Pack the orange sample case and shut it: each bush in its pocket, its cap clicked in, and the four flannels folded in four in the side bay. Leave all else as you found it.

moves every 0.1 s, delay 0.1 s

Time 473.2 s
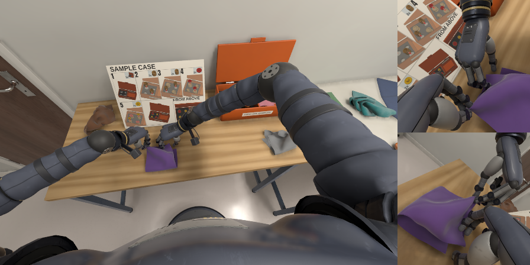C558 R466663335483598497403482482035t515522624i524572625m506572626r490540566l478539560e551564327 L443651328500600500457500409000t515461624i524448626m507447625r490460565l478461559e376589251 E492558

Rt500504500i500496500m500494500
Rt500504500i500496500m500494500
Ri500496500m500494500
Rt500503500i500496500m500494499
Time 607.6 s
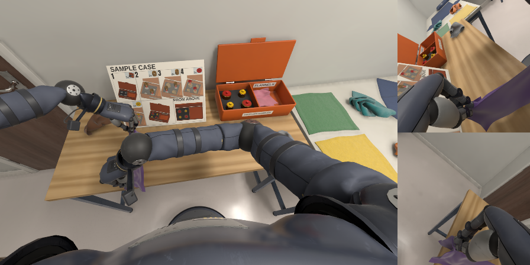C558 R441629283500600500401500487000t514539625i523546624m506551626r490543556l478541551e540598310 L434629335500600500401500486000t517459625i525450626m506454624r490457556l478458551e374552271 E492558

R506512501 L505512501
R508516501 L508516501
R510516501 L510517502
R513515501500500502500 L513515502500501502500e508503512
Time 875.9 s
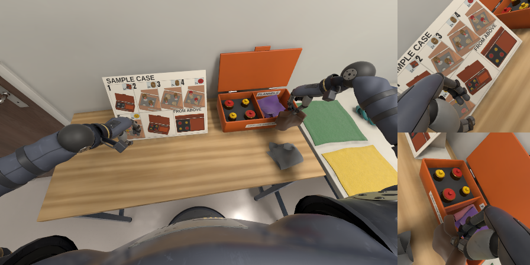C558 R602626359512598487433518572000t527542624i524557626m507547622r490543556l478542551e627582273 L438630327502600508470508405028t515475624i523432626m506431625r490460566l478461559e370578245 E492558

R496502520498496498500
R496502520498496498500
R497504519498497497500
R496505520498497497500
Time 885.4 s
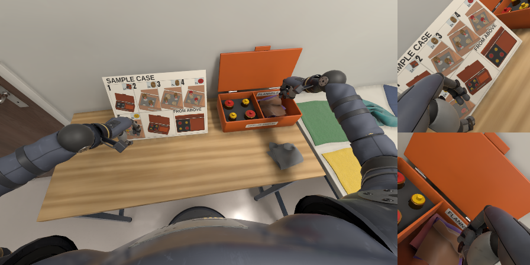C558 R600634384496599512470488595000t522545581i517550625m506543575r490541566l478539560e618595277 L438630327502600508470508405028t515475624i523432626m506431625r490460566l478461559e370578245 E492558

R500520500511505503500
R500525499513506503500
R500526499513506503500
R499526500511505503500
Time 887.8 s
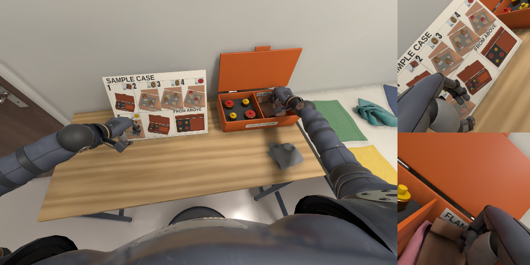C558 R597652400491589544483455588000t521544580i518546624m506543575r490540566l478539560e605606280 L438630327502600508470508405028t515475624i523432626m506431625r490460566l478461559e370578245 E492558

R499500510496500499500
R500500506
R500500502
hold
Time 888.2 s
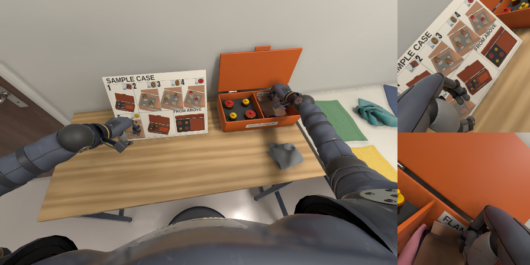C558 R597652402492591541483458589000t521544580i518546624m506543575r490540566l478539560e604605283 L438630327502600508470508405028t515475624i523432626m506431625r490460566l478461559e370578245 E492558

hold
R500503500502500500500
R500508500504500501500
R500510499505500501500
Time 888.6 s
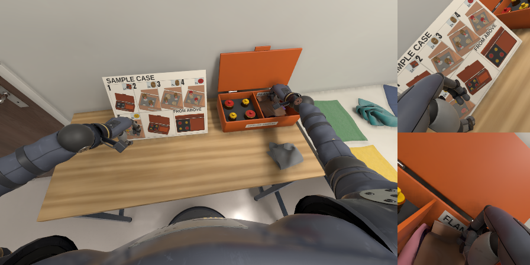C558 R597654402491590544483456588000t521544580i518546624m506543575r490540566l478539560e603606283 L438630327502600508470508405028t515475624i523432626m506431625r490460566l478461559e370578245 E492558

R500509499504500501500
R500506499502500500500
R500502500501500500500
hold
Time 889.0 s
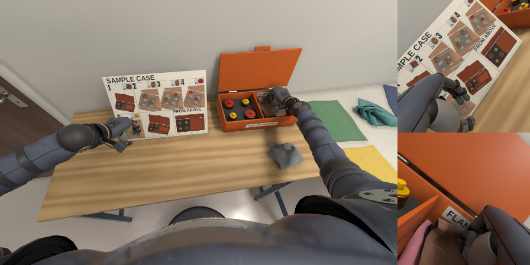C558 R597656402491588547483452586000t521544580i518546624m506543575r490540566l478539560e601608282 L438630327502600508470508405028t515475624i523432626m506431625r490460566l478461559e370578245 E492558

hold
R500494499
R501488498499500500500
R501484498498500500500
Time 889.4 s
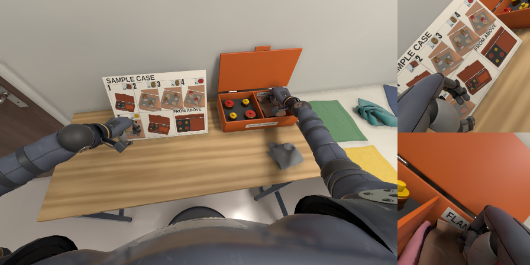C558 R597654402491588547483452586000t521544580i518546624m506543575r490540566l478539560e603607282 L438630327502600508470508405028t515475624i523432626m506431625r490460566l478461559e370578245 E492558

R501483497497500499500
R500481496496500499500
R500479494495500499500
R501475491492500499500
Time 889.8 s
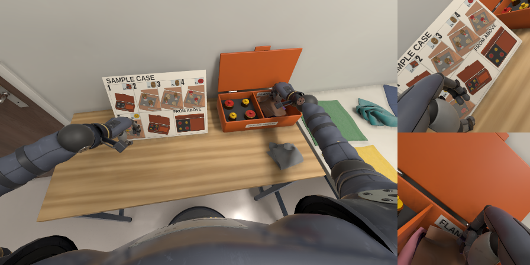C558 R597646400492590542483457589000t521544580i518546624m506543575r490540566l478539560e608604280 L438630327502600508470508405028t515475624i523432626m506431625r490460566l478461559e370578245 E492558

R502472488489500498500
R503473483488500498500
R503477480488500498500e518482495
R502484482490500498500
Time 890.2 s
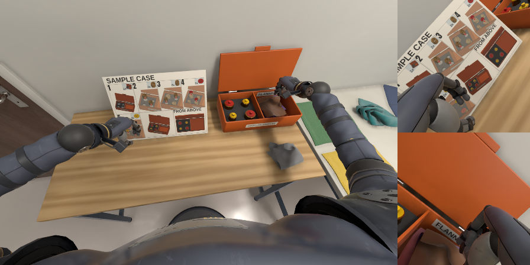C558 R599635392495596527482473595000t521544580i518546624m506543575r490540566l478539560e615598278 L438630327502600508470508405028t515475624i523432626m506431625r490460566l478461559e370578245 E492558

R501488487493500499500
R500494492
hold
R500501500499499500500
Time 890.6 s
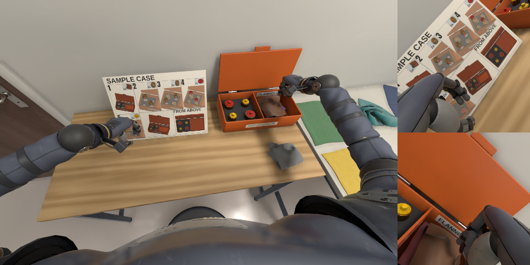C558 R599632388496598521482479596000t521544580i518546624m506543575r490540566l478539560e618595277 L438630327502600508470508405028t515475624i523432626m506431625r490460566l478461559e370578245 E492558

hold
R500500500500500500500
hold
hold
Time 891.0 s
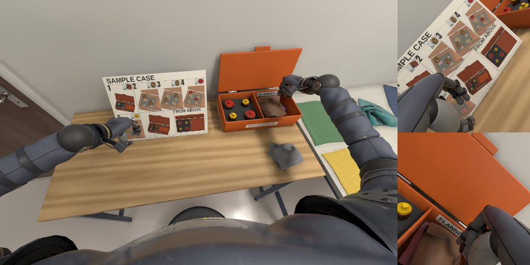C558 R599633389496598520481479596000t521544580i518546624m506543575r490540566l478539560e618595277 L438630327502600508470508405028t515475624i523432626m506431625r490460566l478461559e370578245 E492558

R501499494
R501499486499499500500
R502498478498499500500
R503497472498499499500
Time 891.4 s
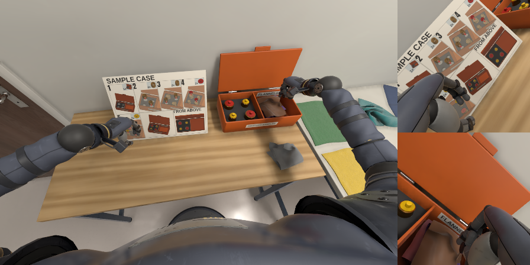C558 R600632383496598519481481596000t521544580i518546624m506543575r490540566l478539560e621593273 L438630327502600508470508405028t515475624i523432626m506431625r490460566l478461559e370578245 E492558

R504498466497499499500
R504498461496498500500
R504500459496498500500
R503504458496498499500
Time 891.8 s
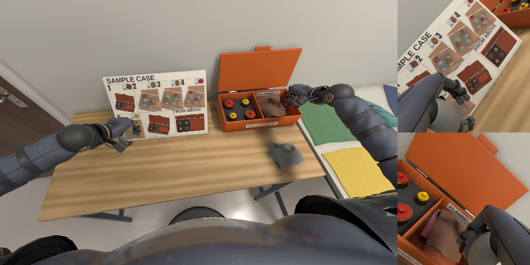C558 R601631367497599515478485596000t521544580i518546624m506543575r490540566l478539560e629586260 L438630327502600508470508405028t515475624i523432626m506431625r490460566l478461559e370578245 E492558

R501509459495498499500
R501512460494498499500
R501515461494498499500
R500516463494498499500
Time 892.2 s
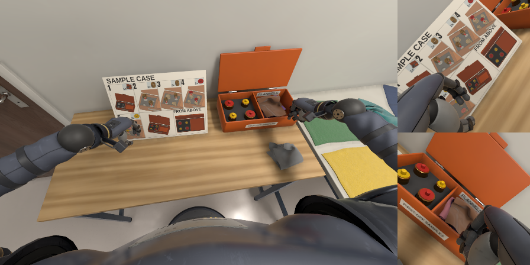C558 R602636350498600508475492597000t521544580i518546624m506543575r490540566l478539560e633580248 L438630327502600508470508405028t515475624i523432626m506431625r490460566l478461559e370578245 E492558

R500516467495498499500
R500513472495498499500
R500510477496498499500
R500507484497499499500
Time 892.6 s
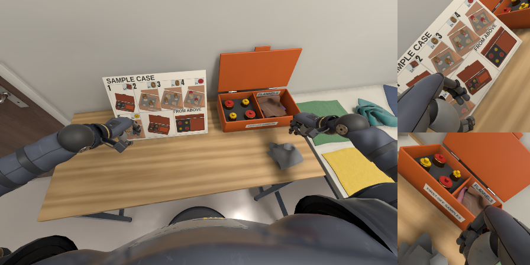C558 R602642338499600501473499596000t521544580i518546624m506543575r490540566l478539560e633581239 L438630327502600508470508405028t515475624i523432626m506431625r490460566l478461559e370578245 E492558

R500505491
hold
hold
hold
Rt500500502i499505501
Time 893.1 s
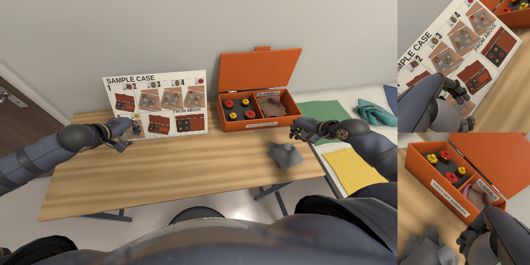C558 R602643335500600500473500596000t521544580i518546624m506543575r490540566l478539560e632581237 L438630327502600508470508405028t515475624i523432626m506431625r490460566l478461559e370578245 E492558

Rt499499515i499518504m500501511
Rt497483538i500536505m499510532
Rt494455542i502547502m499539547l501500500
Rt496448528i505540498m501560538
Ri506523497m501545520
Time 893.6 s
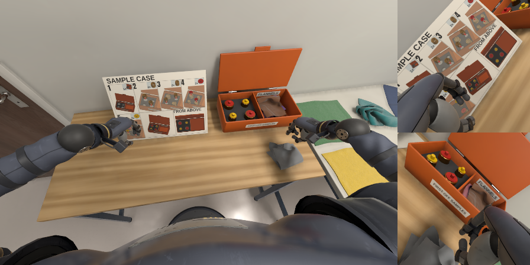C558 R602643335500600500473500596041t516518623i518585629m505564616r490540566l478539560e632581237 L438630327502600508470508405028t515475624i523432626m506431625r490460566l478461559e370578245 E492558

Rt500480498i505515496m501526502
Rm501511499
hold
hold
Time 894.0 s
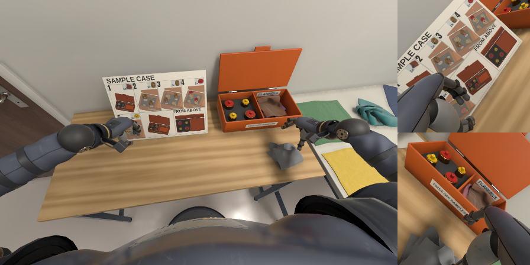C558 R602643335500600500473500596096t516489623i524601626m506604625r490540566l478539560e632581237 L438630327502600508470508405028t515475624i523432626m506431625r490460566l478461559e370578245 E492558

R496502500500495500500t499506501i500497500m500493500
R493504501500491500500t499515501i500491500m500488500
R492504501500489500500t499516501m500488500
R491504501500489500500t500512500m500488500
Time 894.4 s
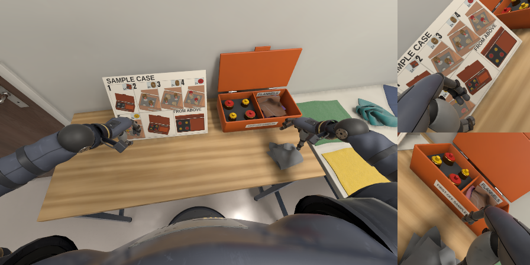C558 R600644335500600500465500594083t515498625i523594627m507597625r490540566l478539560e633579240 L438630327502600508470508405028t515475624i523432626m506431625r490460566l478461559e370578245 E492558

R491505501499489500500t500512500i500494499m500488500
R491505501500489500500t500513500i500490500m500488500
R491505501500489500500t500513500i500490500m500488500
R491505501500489500500t500510500i500490500m500488500
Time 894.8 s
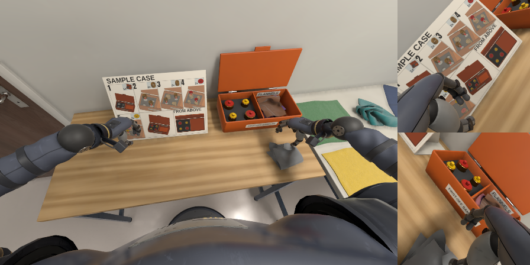C558 R596646336500600499450501586055t515513625i523585626m507582625r490540566l478539560e635576245 L438630327502600508470508405028t515475624i523432626m506431625r490460566l478461559e370578245 E492558

R491504501500488500500t500509500i500489500m500489500
R491504501500488500500t500502500i500488500m500495500
R492505501500489500500t500502500i500494500m500496500
R491505501499489500500t500501499i500498499
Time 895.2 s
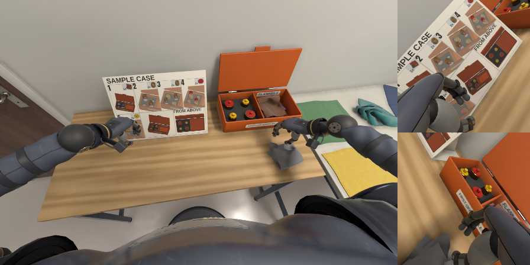C558 R592648336501600499435501576035t515522625i524572626m506571625r490540566l478539560e635576249 L438630327502600508470508405028t515475624i523432626m506431625r490460566l478461559e370578245 E492558

R492506500499489500500t501512497i500495498m500493498r500500498l501500498
R492506501500489500500t500502500i500497500m500498500r500499500l501500500
R494508501500489500500t501511498i499493499m500495498r500500499l500500499
R494508501500489500500t500495502i500501501m500503501r500500501l500500501
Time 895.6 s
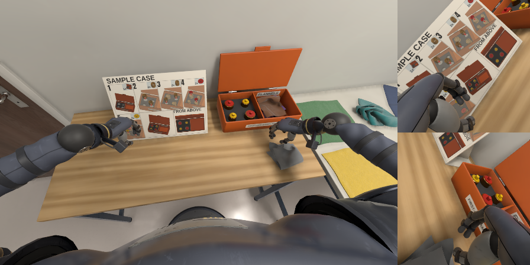C558 R589651337501600499424502565024t515528623i523568625m507567625r490540565l479539559e633580253 L438630327502600508470508405028t515475624i523432626m506431625r490460566l478461559e370578245 E492558

R495510501500489500500t500496501
R496511501500489499500r500500501
R497511501499489499500
R498511501499489499500
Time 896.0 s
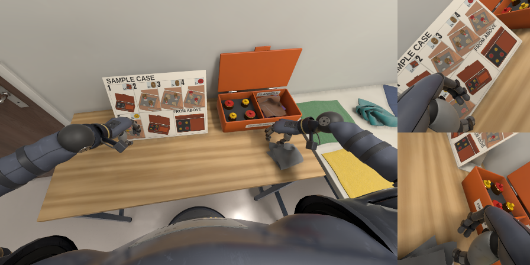C558 R587655337503600499414503551029t515525624i523569625m507569625r490540566l479539560e630586256 L438630327502600508470508405028t515475624i523432626m506431625r490460566l478461559e370578245 E492558

R498511501500489500500
R497511501500490500500
R498507500500494500500
hold
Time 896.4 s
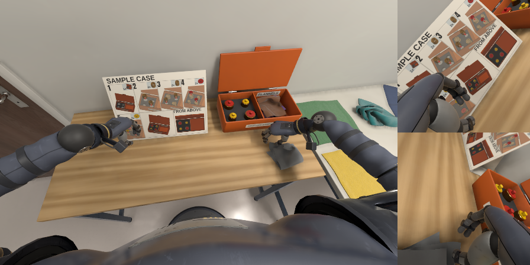C558 R586660337503600498408503538030t515524624i523569625m507569625r490540566l479539560e627590259 L438630327502600508470508405028t515475624i523432626m506431625r490460566l478461559e370578245 E492558

hold
R500499500
hold
hold
R500504500
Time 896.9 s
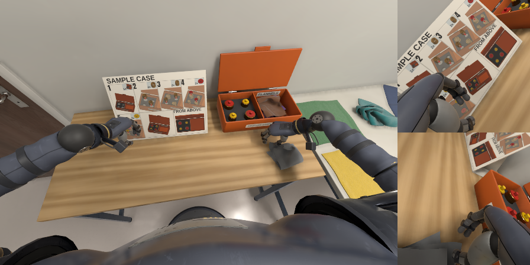C558 R586660337503600499407503537030t515524624i523569625m507569625r490540566l479539560e627590259 L438630327502600508470508405028t515475624i523432626m506431625r490460566l478461559e370578245 E492558

R501509500501500501500
R501511500501500502500
R501510500501500502500
R500507500
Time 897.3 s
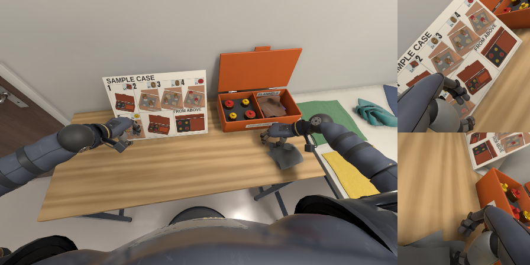C558 R586664338501600500407501537030t515524624i523569625m507569625r490540566l479539560e626593258 L438630327502600508470508405028t515475624i523432626m506431625r490460566l478461559e370578245 E492558

R500503499500500501500
hold
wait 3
Rt500505500i500495500m500495500
R502501499
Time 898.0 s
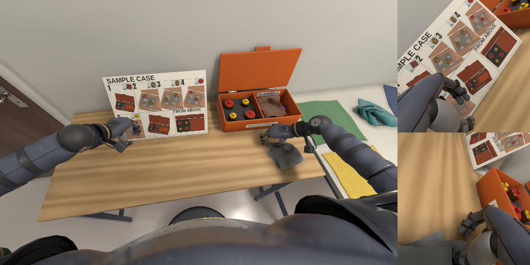C558 R586664337500600500407500537030t515524624i523569626m507569625r490540566l479539560e625593258 L438630327502600508470508405028t515475624i523432626m506431625r490460566l478461559e370578245 E492558

R503501499t500505500i500494500m500495500
R503501499t500505500i500494500m500495500
R502501499t500504500i500494500m500495500
R502501499t500504500i500494500m500495500
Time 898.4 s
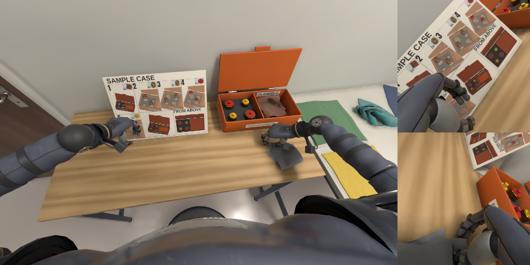C558 R587664337500600500407500537017t515530624i524561626m507562625r490540566l479539560e626593258 L438630327502600508470508405028t515475624i523432626m506431625r490460566l478461559e370578245 E492558

R502501499t500505500i500494500m500495500
R503501499t500505500i500494500m500495500
R503501499t500505500i500494500m500495500
R503501499t500506500i500494499m500495500
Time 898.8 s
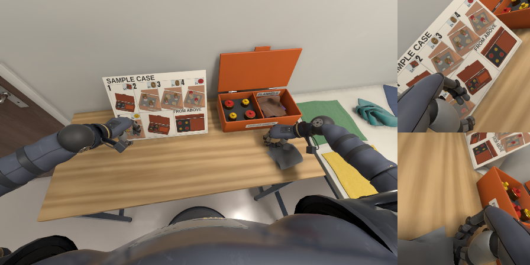C558 R588664337500600500407500537006t515534625i524554626m507556625r490540566l479539560e626592257 L438630327502600508470508405028t515475624i523432626m506431625r490460566l478461559e370578245 E492558

Rt500506500i500493499m500495500
R502501499t500506500m500494500
Rt500508499m500493499
R502502500t501513496i498495498m499494497
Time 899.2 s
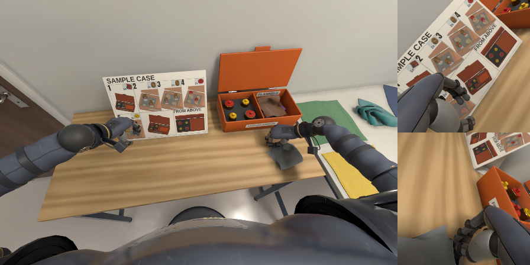C558 R589664336500600500407500537000t515537626i525550626m507552627r490540566l479539560e626592257 L438630327502600508470508405028t515475624i523432626m506431625r490460566l478461559e370578245 E492558

R501502500t503529488i495487495m498487492r500500498l500500498
Rt506543476i492479490m497480486r500500497l501500497
Rt508543474i492479489m497479486
Rr500500497l501501497
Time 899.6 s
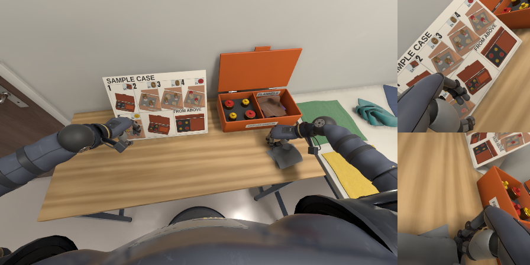C558 R589665336500600500407500537000t514545624i522543623m506550625r490540564l479539557e626592257 L438630327502600508470508405028t515475624i523432626m506431625r490460566l478461559e370578245 E492558

Rt507538476i494485491r500500497
Rl500500498
Rm497479487r500500497l500500498
Rl500500498
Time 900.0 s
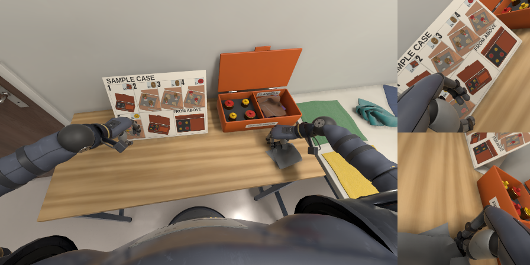C558 R589665336500600500407500537000t514545623i523543623m506550625r490540560l479540555e626592257 L438630327502600508470508405028t515475624i523432626m506431625r490460566l478461559e370578245 E492558

Rr500501497l500501498
R500497500l500501498
R499491500500499500500r500501498
R499485499r500501499
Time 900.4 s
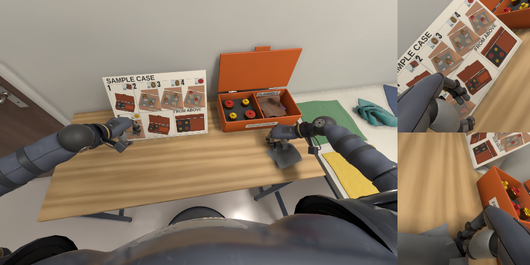C558 R589663336500600500407500537000t514546623i523544623m506550625r490541557l478541552e627591257 L438630327502600508470508405028t515475624i523432626m506431625r490460566l478461559e370578245 E492558

R499481499500499500500r500501499l500501499
R499479499500498500500
R498478499r499501499
R497477498500498500500r499501499
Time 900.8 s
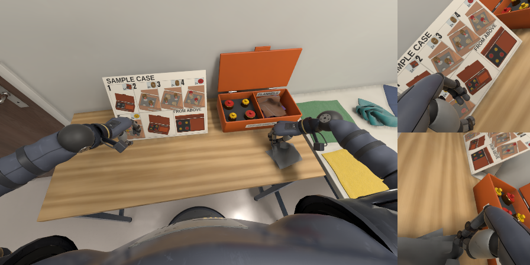C558 R589654336500600500406500535000t515547623i523545624m506550625r490542556l478542551e630586257 L438630327502600508470508405028t515475624i523432626m506431625r490460566l478461559e370578245 E492558

R495476498500497501500
R493474497500497502500
R491470495501496503500r500501500
R489467493501495503500
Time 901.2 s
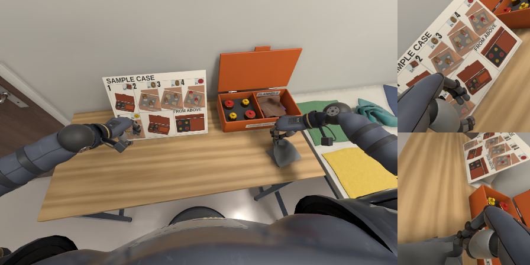C558 R586643334498600501405498531000t515548623i523545624m506550625r490543556l478542551e633580256 L438630327502600508470508405028t515475624i523432626m506431625r490460566l478461559e370578245 E492558

R488465493501495503500e508479500
R488466494500495503500
R489469494500495503500
R491474495500496503500
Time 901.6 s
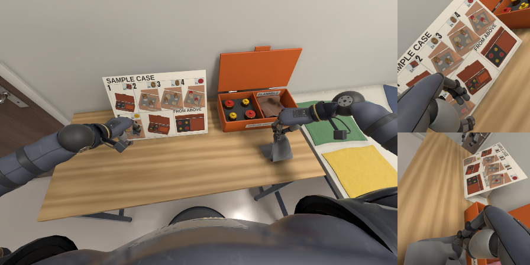C558 R581629332494600501403494524000t516548623i524545624m506550625r490543556l478542551e635572256 L438630327502600508470508405028t515475624i523432626m506431625r490460566l478461559e370578245 E492558

R493480496500497502500
R496487497
R498494498500499501500
hold
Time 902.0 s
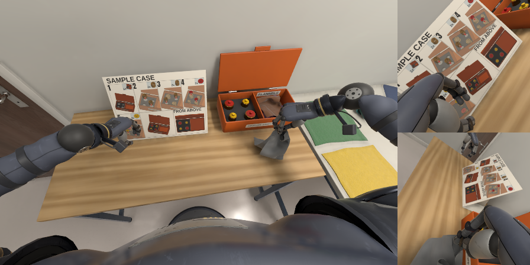C558 R579623330492600502403492521000t516548623i524545624m506550625r490543556l478542551e636570255 L438630327502600508470508405028t515475624i523432626m506431625r490460566l478461559e370578245 E492558

hold
hold
hold
hold
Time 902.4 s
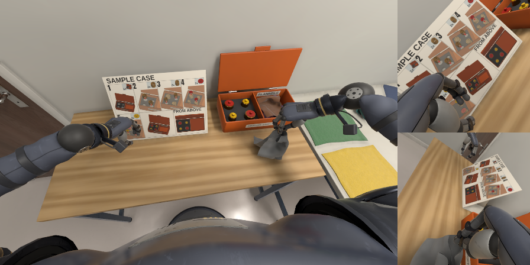C558 R579623330491600501403491521000t516548623i524545624m506550625r490543556l478542551e636570255 L438630327502600508470508405028t515475624i523432626m506431625r490460566l478461559e370578245 E492558

hold
hold
hold
hold
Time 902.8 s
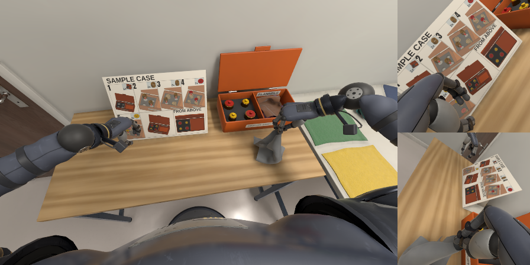C558 R579623330491600501403491521000t516548623i524545624m506550625r490543556l478542551e636571255 L438630327502600508470508405028t515475624i523432626m506431625r490460566l478461559e370578245 E492558

hold
hold
hold
hold
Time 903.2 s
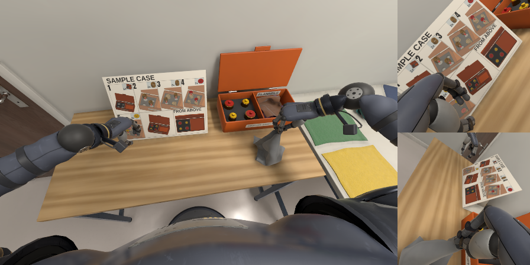C558 R579623330491600501403491521000t516548623i524545624m506550625r490543556l478542551e636571255 L438630327502600508470508405028t515475624i523432626m506431625r490460566l478461559e370578245 E492558

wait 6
R496494501500499501500
R492488501500497502500
R487481501501495502500
R483476501501494503500
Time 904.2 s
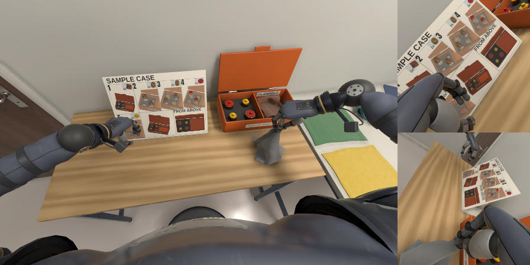C558 R575618331489599502402489517000t516548623i524545624m506550625r490543556l478542551e636570257 L438630327502600508470508405028t515475624i523432626m506431625r490460566l478461559e370578245 E492558

R479471501500493504500
R477467502500492505500
R475466503500491505500
R472467503500491506500
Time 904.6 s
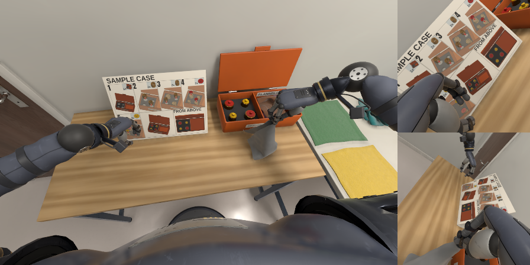C558 R566605332483599500402483505000t516548622i524545624m506550625r490543556l478542551e634571265 L438630327502600508470508405028t515475624i523432626m506431625r490460566l478461559e370578245 E492558

R470469503500491506500
R468471503500490505500
R466473504500489505500
R465475505499489505500t505534478
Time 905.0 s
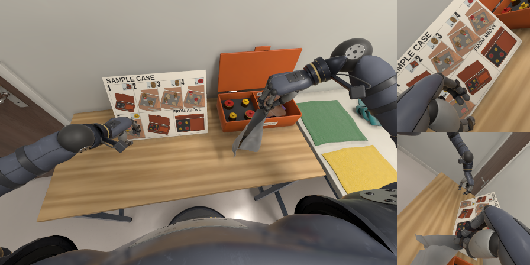C558 R552592333476597497403476491000t517550622i524546624m506549625r490543556l478542551e626579278 L438630327502600508470508405028t515475624i523432626m506431625r490460566l478461559e370578245 E492558

R465476505499490505500
R465477504499490505500
R468479503499491505500
R472482503500492504500
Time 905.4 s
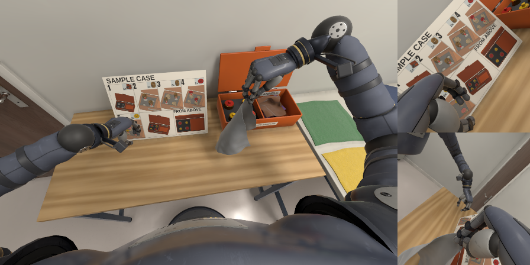C558 R537583334470595492408469478000t517550622i524546624m506549625r490543556l478542551e615583294 L438630327502600508470508405028t515475624i523432626m506431625r490460566l478461559e370578245 E492558

R479486503500494503500
R485489502500495503500
R492494501
hold
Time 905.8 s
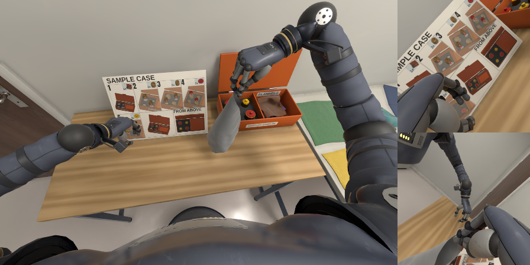C558 R530578335468594489411466471000t517550622i524546624m506549625r490543556l478542551e608584300 L438630327502600508470508405028t515475624i523432626m506431625r490460566l478461559e370578245 E492558

hold
hold
hold
B499500500
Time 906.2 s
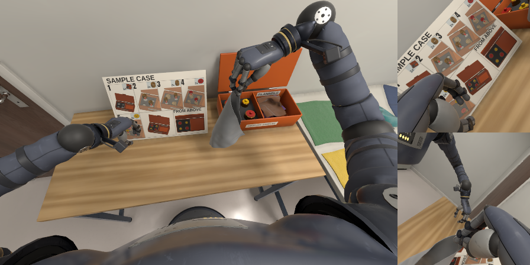C558 R530578335467594489411466471000t517550622i524546624m506549625r490543556l478542551e608584300 L438630327502600508470508405028t515475624i523432626m506431625r490460566l478461559e370578245 E492558

B491500500
B476500500
B461500499
B451500499
